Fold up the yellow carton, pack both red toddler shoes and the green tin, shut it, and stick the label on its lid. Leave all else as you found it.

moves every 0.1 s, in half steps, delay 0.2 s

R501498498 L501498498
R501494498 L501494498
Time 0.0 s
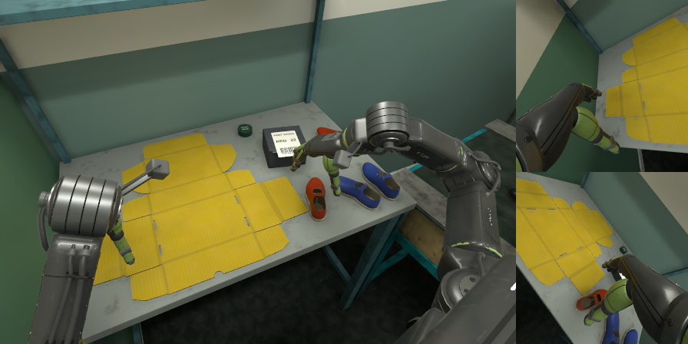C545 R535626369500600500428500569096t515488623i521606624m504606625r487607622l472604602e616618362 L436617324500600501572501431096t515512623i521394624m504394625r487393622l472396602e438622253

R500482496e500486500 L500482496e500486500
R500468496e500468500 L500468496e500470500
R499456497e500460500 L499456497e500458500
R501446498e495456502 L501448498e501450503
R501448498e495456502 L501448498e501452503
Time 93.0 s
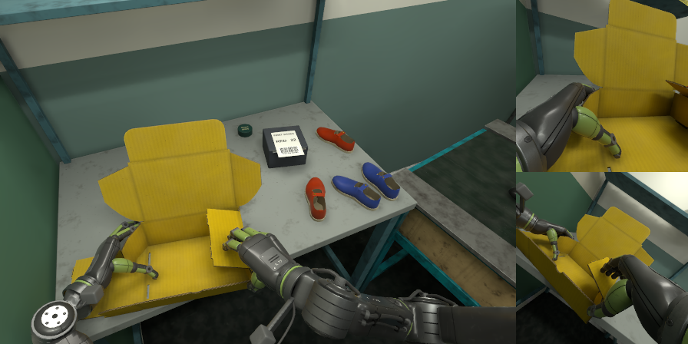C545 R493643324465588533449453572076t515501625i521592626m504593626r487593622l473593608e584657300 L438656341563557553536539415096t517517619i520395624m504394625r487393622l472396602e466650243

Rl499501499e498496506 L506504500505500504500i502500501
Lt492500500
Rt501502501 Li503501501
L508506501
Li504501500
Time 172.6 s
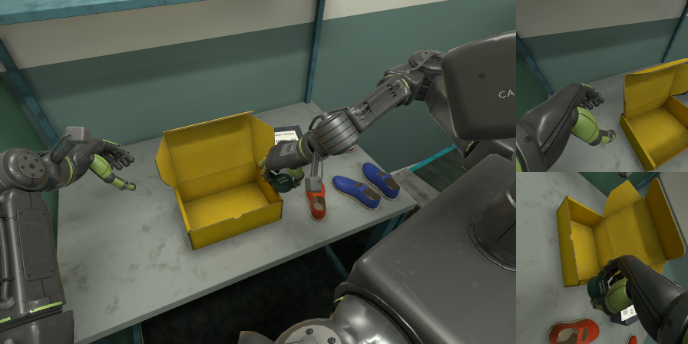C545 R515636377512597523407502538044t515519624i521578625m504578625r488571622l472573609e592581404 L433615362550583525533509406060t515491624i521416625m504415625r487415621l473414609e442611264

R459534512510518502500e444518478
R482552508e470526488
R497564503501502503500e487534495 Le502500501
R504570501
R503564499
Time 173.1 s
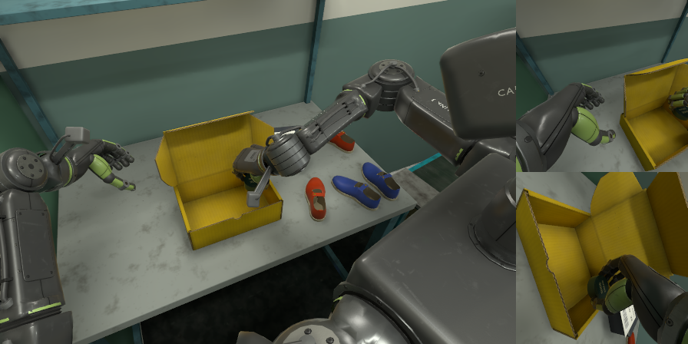C545 R500643381516594531417496556044t515519624i521578625m504578625r488571622l472573609e573585398 L433615362550583525533509406060t515491624i521416625m504415625r487415621l473414609e442611264

R503550499
R503534499
R503516499
hold
R502498501
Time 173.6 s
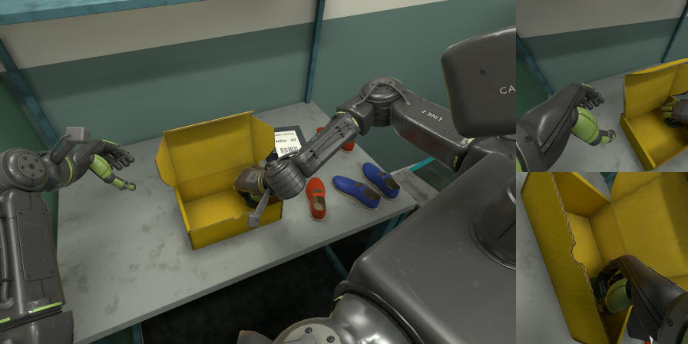C545 R500659381515594531418495557044t515519624i521578625m504578625r488571622l472573609e572595397 L433615362550583525533509406060t515491624i521416625m504415625r487415621l473414609e442611264

hold
Rt502521495i499486498m500492498
Rt501507499i500495500m500497500
Rt500499500i500501500m500501500r500501500l500501500
Rt499497500i500503500m500503500r500504500l500504500
Rt500496500i500505500m500505500r500506500l500506500
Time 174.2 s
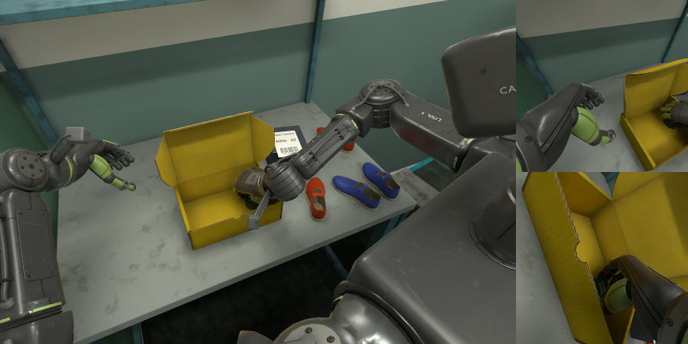C545 R499660381515594531418495556045t516518624i521579626m504578625r488571622l472573609e572595397 L433615362550583525533509406060t515491624i521416625m504415625r487415621l473414609e442611264

hold
Rt500495500i500501500m500501500r500506500l500506500
Rt500497500i500498500m500499500r500506500l500505500
R503496499l500504500
R503484499l500502500
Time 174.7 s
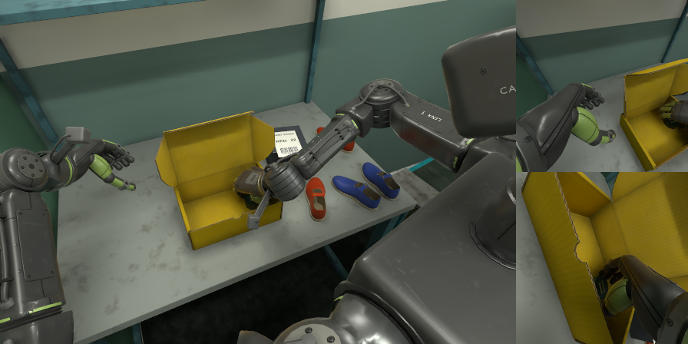C545 R499660381515594531418495556055t515513624i521583626m504583625r488578622l472581609e572595397 L433615362550583525533509406060t515491624i521416625m504415625r487415621l473414609e442611264

R503470499
R504464500e499474502
R503462499
R502458501
R502450501
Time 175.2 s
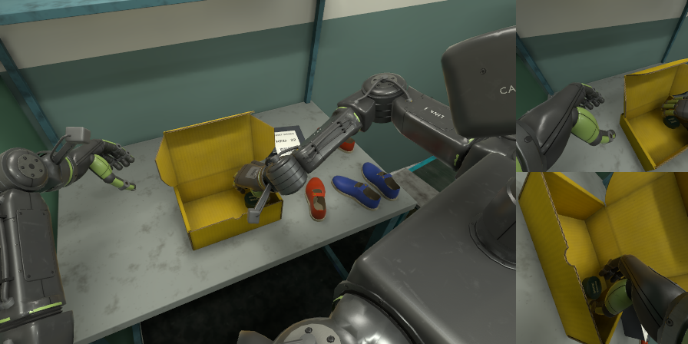C545 R500654381515594531418495557055t515512624i521581626m504582625r487582622l472584609e572592398 L433615362550583525533509406060t515491624i521416625m504415625r487415621l473414609e442611264

R503438499
R503432499
R504454500
hold
hold
